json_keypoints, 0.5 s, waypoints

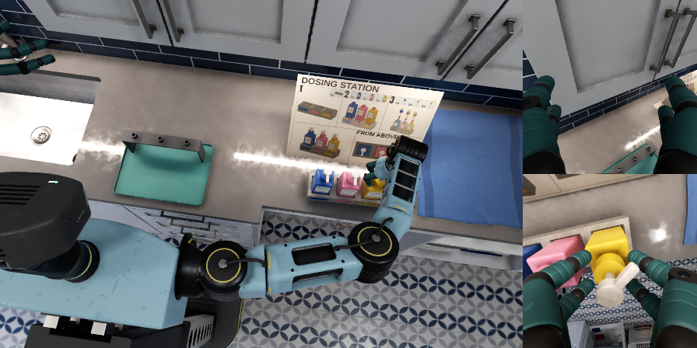R 410 -614 154, 0 0 -100, -18 -98 0, 37, tips 19 -27 131, 19 26 131, -19 27 131, -19 -27 131. L 453 215 601, 84 -49 -24, -50 -86 0, 112, tips 19 66 131, 19 -66 131, -19 -66 131, -19 66 131. Base. Camera 29 -307 1201, 32 4 -95, 13 -99 0
{"right": {"points": [409.9, -613.6, 274.3, 415.5, -585.7, 154.3, 405.3, -641.6, 154.3], "thumb": [18.9, -26.7, 131.4], "index": [18.6, 26.3, 130.8], "middle": [-18.6, 26.7, 130.5], "ring": [-18.6, -26.7, 131.3]}, "left": {"points": [351.8, 273.6, 629.6, 419.4, 157.9, 601.4, 485.7, 271.8, 601.0], "thumb": [18.6, 66.1, 131.0], "index": [18.6, -66.1, 131.0], "middle": [-18.6, -66.2, 131.0], "ring": [-18.6, 66.2, 131.0]}, "base": [0.0, 0.0, 0.000]}

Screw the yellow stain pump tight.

{"right": {"points": [410.0, -613.6, 274.4, 413.3, -597.6, 154.4, 407.5, -629.5, 154.4], "thumb": [18.9, -13.7, 131.4], "index": [18.6, 14.9, 131.4], "middle": [-18.6, 16.2, 131.0], "ring": [-18.6, -14.1, 131.3]}, "left": {"points": [351.7, 273.6, 629.5, 419.3, 158.0, 601.5, 485.5, 271.8, 601.0]}, "base": [0.1, 0.1, 0.000]}
